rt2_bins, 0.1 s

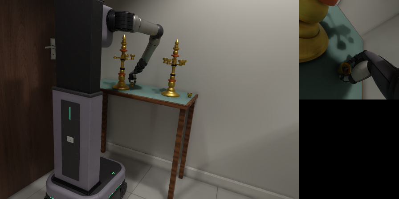R 498 -21 793, 7 -2 -100, 28 96 0, 22, tips 13 15 104, 13 62 105, 5 37 63, -8 34 56. Base. Camera -948 -752 1089, 90 35 -25, 39 -92 10

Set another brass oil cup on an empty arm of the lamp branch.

0 128 128 128 128 128 128 239 128 133 127 128 124 127 128 128 127 128 128 128 128 128 128
